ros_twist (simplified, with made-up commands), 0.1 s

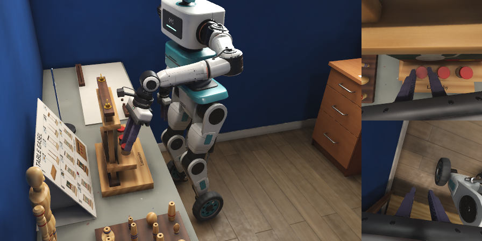R 20 -341 467, 0 0 -100, 0 100 0, 36. L 566 469 958, 37 -2 -93, -6 -100 0, 32. Base. Camera 895 1463 1728, -41 -74 -54, -88 47 3

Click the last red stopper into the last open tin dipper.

right_twist: {linear: {x: 0.000, y: 0.000, z: 0.000}, angular: {x: 0.00, y: 0.00, z: 0.00}}
right_gripper: {position: 0.036}
left_twist: {linear: {x: 0.002, y: -0.002, z: 0.015}, angular: {x: 0.00, y: 0.00, z: 0.00}}
left_gripper: {position: 0.000}
cmd_vel: {linear: {x: 0.000, y: 0.000}, angular: {z: 0.00}}
